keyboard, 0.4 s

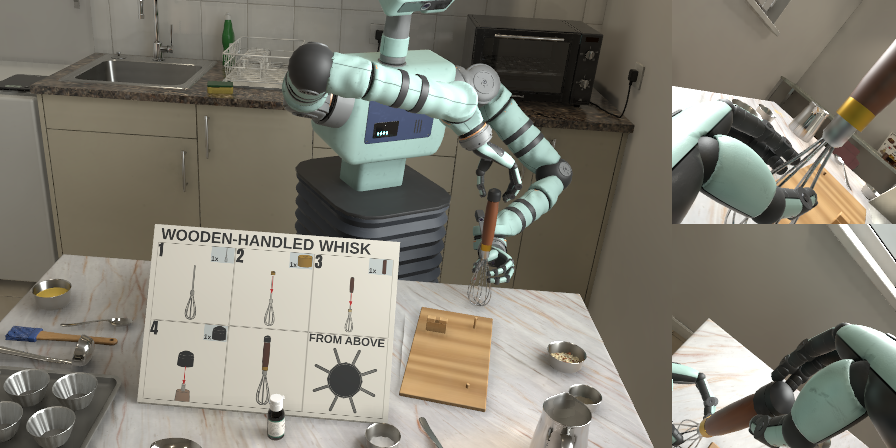R 345 519 1301, 0 100 0, 98 0 -20, 32, tips 13 17 104, 18 61 105, 3 62 105. L 349 700 1300, -68 5 -73, -73 5 69, 22, tips 13 -20 104, 18 -53 105, 3 -56 105. Base. Camera 1582, 2 42 91, 100 -5 0

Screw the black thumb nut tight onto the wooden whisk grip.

R> x10 thumb 0 3 1 index 0 -5 0 middle 0 -5 0 L> x15
